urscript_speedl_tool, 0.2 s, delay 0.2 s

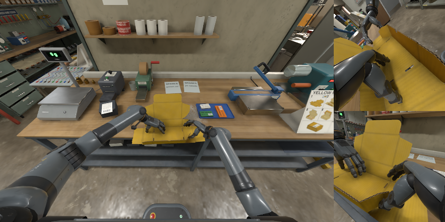R 142 629 428, -60 80 7, -20 -23 95, 72, tips 16 2 124, 27 89 125, 6 90 125, -16 90 121. L -82 659 444, 3 100 2, -100 3 -1, 96, tips 17 9 122, 29 -106 123, 6 -107 125, -18 -107 121. Base. Head 0 46. Camera 1536, 0 71 70, 100 0 0

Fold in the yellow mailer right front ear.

speedl(in_tool([0.098, -0.001, 0.072, -0.15, -0.06, 0.22]), a=5) # right
rq_move(71) # right
set_thumb([0.000, 0.000, 0.000]) # right
set_index([0.000, 0.000, 0.000]) # right
set_middle([0.000, 0.000, 0.000]) # right
set_ring([0.000, 0.000, 0.000]) # right
speedl(in_tool([0.000, 0.000, 0.000, 0.00, 0.00, 0.00]), a=5) # left
rq_move(0) # left
set_thumb([0.005, -0.003, -0.002]) # left
set_index([0.000, 0.000, 0.000]) # left
set_middle([0.000, 0.000, 0.000]) # left
set_ring([0.000, 0.000, 0.000]) # left
set_base([0.000, 0.000, 0.00])
set_head([0.00, 0.00])
